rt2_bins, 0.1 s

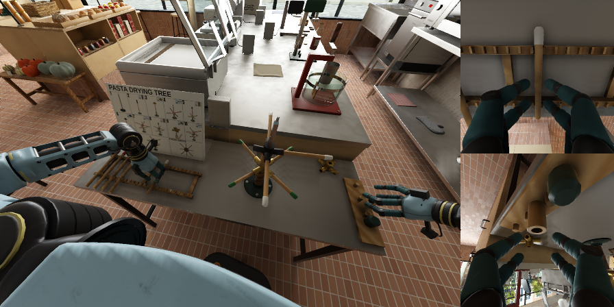R 507 -347 871, 45 53 -72, -76 65 0, 44, tips 18 -30 131, 19 30 131, -19 31 131, -19 -30 131. L 308 435 827, 0 0 -100, 14 -99 0, 21, tips 19 19 131, 19 -18 131, -19 -19 131, -19 18 131. Base. Camera 123 28 1369, 58 24 -78, 37 -93 0

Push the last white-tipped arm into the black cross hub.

0 128 128 128 128 128 128 153 128 128 128 128 128 128 128 128 128 128 128 128 127 127 124 128 128 128 206 128 128 128 128 128 128 128 128 128 128 128 128 128 128 128
